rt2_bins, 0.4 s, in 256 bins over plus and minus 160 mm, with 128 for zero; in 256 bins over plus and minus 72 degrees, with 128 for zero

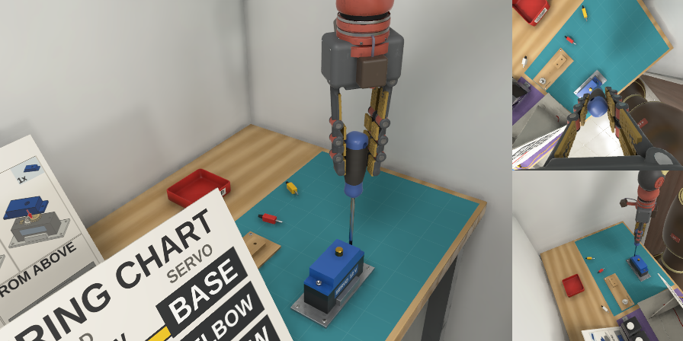R 484 -16 220, -1 0 -100, -71 -70 0, 32. Camera 238 565 613, 49 -68 -55, -83 -56 -5

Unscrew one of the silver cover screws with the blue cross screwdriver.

0 128 128 128 128 128 42 212
